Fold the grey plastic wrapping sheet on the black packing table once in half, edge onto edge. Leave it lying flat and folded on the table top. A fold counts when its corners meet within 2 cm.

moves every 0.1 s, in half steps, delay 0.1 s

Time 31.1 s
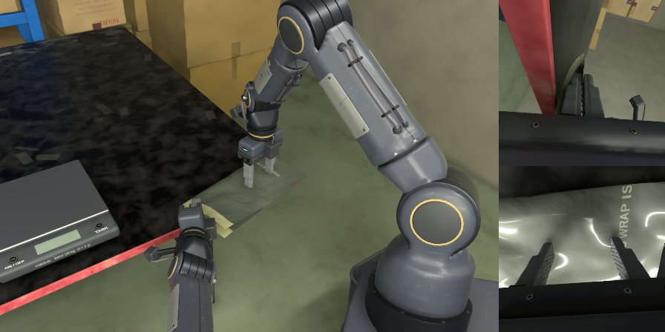C538 R511676462500600499566501575068e527558413 L475673436495515599485402514002e486645303

hold
R500498497500500500497
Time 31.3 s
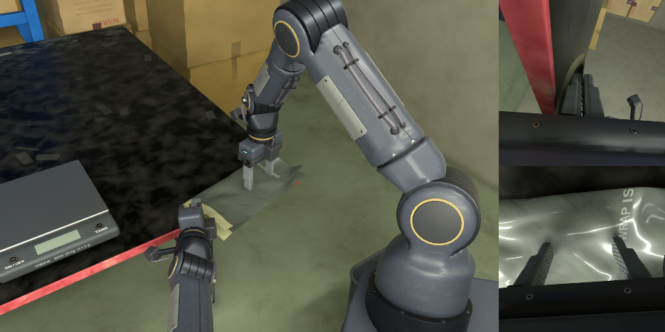C538 R511677462500600499566501575071e526559413 L475673436495515599485402514002e486645303

hold
hold
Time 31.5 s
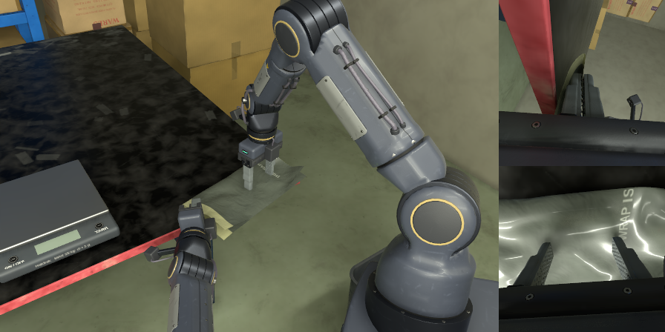C538 R511677462500600499566501575071e526559413 L475673436495515599485402514002e486645303

R502498499500500500509
hold
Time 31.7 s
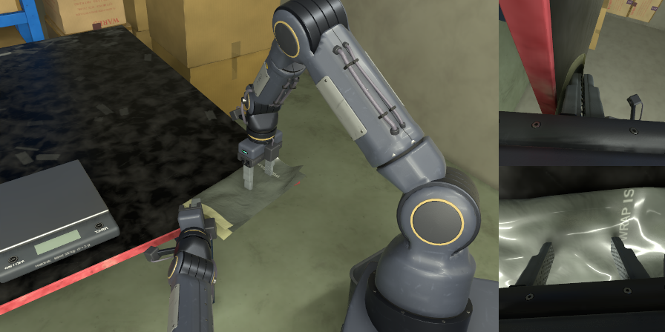C538 R511677462500600499566501575068e526559413 L475673436495515599485402514002e486645303

hold
hold
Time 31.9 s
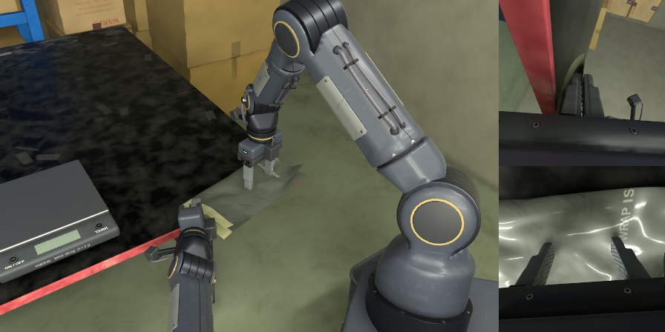C538 R511677462500600499566501575070e526559413 L475673436495515599485402514002e486645303

hold
hold
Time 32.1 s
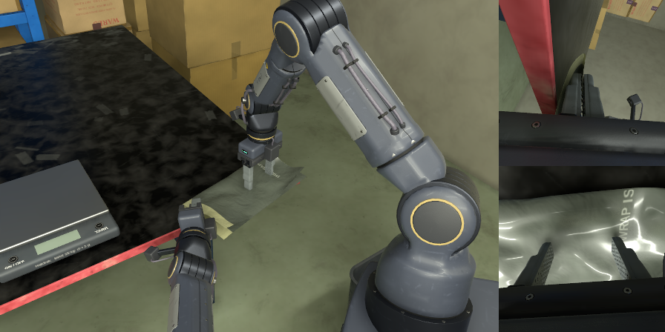C538 R511677462500600499566501575070e526559413 L475673436495515599485402514002e486645303

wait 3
L502494499500500500516
L502492499
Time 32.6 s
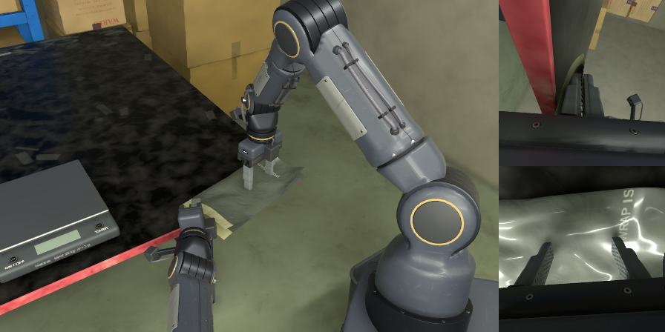C538 R511677462500600499566501575070e526559413 L475673436495515599485402514002e486645303

L503490497
L502490496
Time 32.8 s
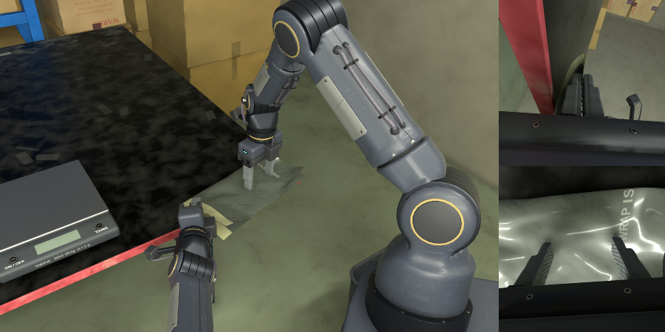C538 R511677462500600499566501575070e526559413 L475672437495515599484402514002e486644303

L501490489
L502492480
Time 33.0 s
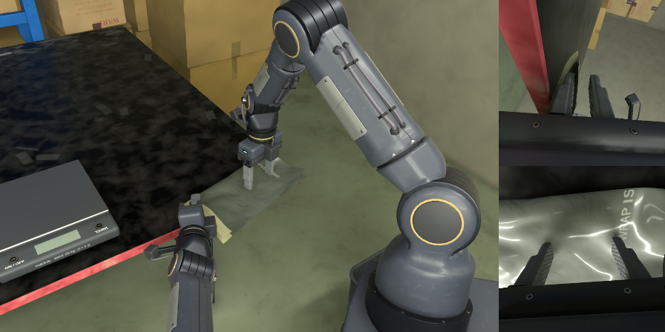C538 R511677462500600499566501575070e526559413 L475671436495515599484402514018e486644302

L503492466
L505492454
